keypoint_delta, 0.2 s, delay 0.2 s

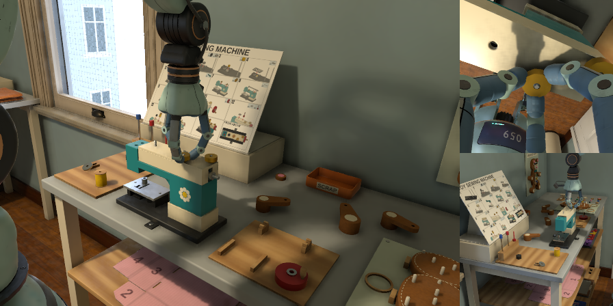R -82 273 670, -1 100 0, 73 1 -69, 18, tips 0 -17 145, 17 7 145, -14 7 144. Base. Camera 435, 2 37 93, 100 -5 0

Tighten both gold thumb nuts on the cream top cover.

R501499500500500512505500486t500533476i458481462m536480467 B500500500
